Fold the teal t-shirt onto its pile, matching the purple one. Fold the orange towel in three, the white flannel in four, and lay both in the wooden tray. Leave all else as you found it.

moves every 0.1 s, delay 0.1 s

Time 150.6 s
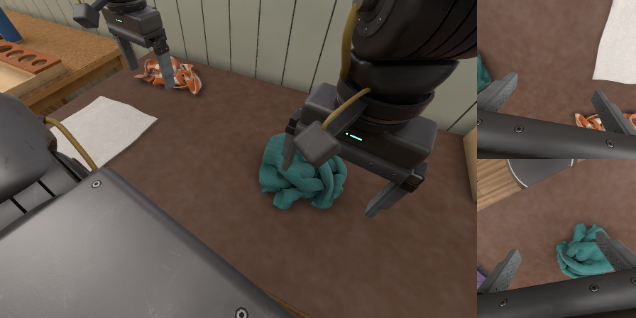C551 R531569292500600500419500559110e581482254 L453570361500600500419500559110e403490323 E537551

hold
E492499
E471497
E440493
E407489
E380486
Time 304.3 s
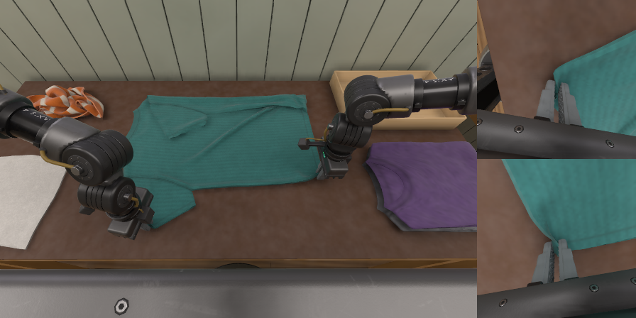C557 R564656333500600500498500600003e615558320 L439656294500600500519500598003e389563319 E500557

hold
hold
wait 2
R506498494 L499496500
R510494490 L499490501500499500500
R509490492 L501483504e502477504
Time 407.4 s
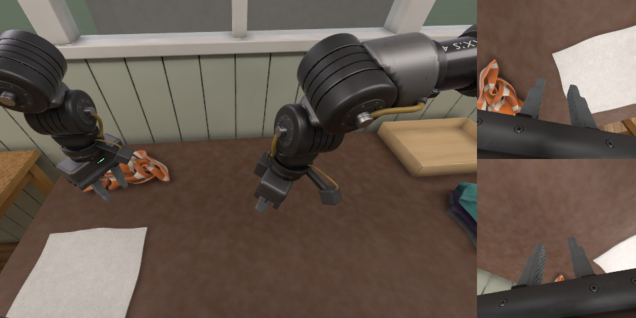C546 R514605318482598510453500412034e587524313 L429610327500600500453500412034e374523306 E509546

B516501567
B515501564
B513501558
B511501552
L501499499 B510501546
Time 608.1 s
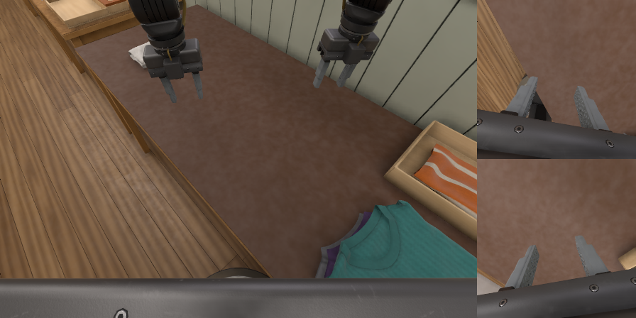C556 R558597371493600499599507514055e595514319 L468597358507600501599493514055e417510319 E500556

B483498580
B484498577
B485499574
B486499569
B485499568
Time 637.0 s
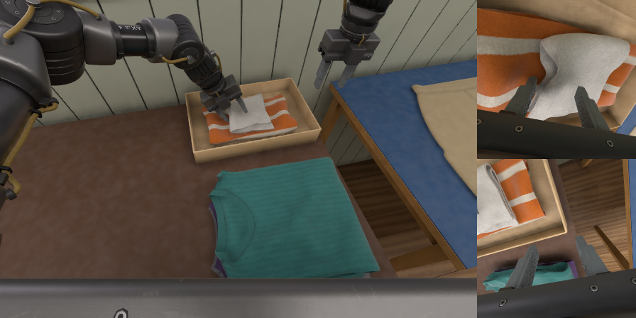C556 R559597371493600499599507514055e595514320 L497633380541591510588458522057e428546331 E500556

L491497498499500505500
L487496497498500507505
L482495495498500510500
L479491494497500512500
L480487494497500510500
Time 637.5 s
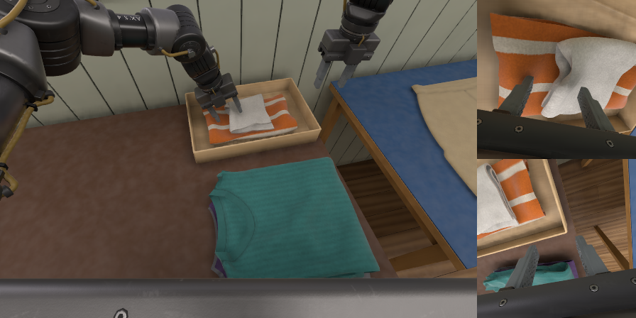C556 R559597371493600499599507514055e596514320 L490631378528596507593472523066e431540331 E500556

L483483495498500507500
L485480495499500506500
L486478495499500506500
L489478494
L491478493499500503500
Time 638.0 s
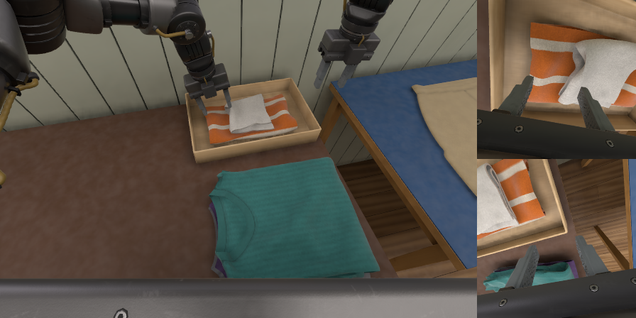C556 R559597371493600499599507514055e595514320 L483621375518598505595482524066e430530329 E500556

L492478493
L492479492
L493479491499500501500e493481493
L493479490
L495478489
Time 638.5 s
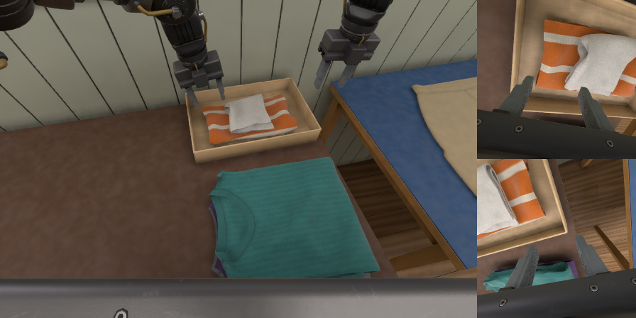C556 R559597371493600499599507514055e596514320 L479610371515599504596484524066e426521325 E500556

L495478489500500501500
L495478489
L496479488499500501500
L498480488
L499483489
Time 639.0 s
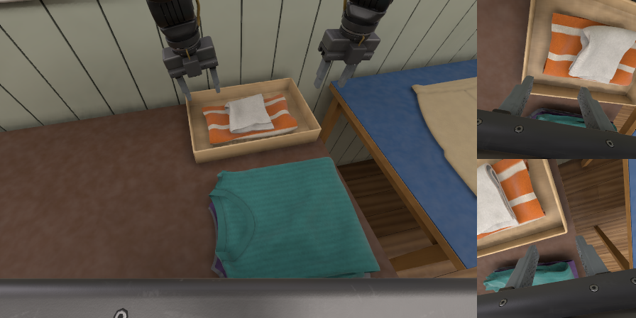C556 R559597371493600499599507514055e596514320 L477599365514599504596485524066e422513322 E500556

L499487491
L499491494500501501500
L500495497
hold
hold
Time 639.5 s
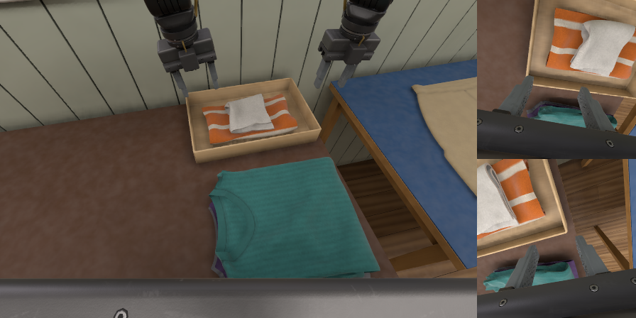C556 R559597371493600499599507514055e595514320 L477595363513599504596486523066e421510320 E500556

hold
hold
hold
hold
hold
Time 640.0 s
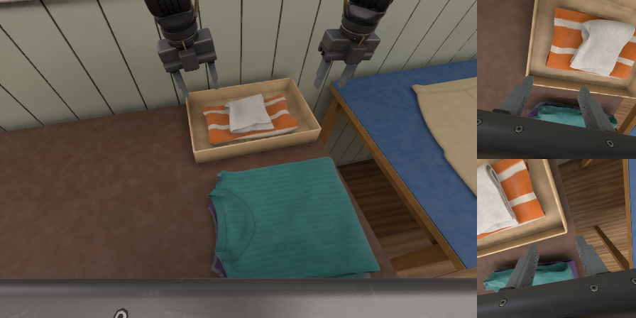C556 R559597371493600499599507514055e595514320 L477595363513599503596486523066e421510320 E500556

hold
hold
hold
hold
hold
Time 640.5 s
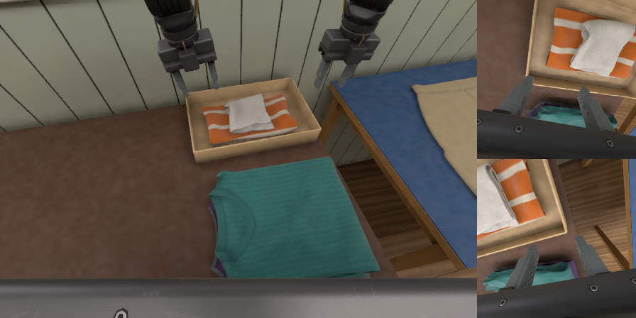C556 R559597371493600499599507514055e595514320 L477595363513599503596486523066e421510320 E500556

done
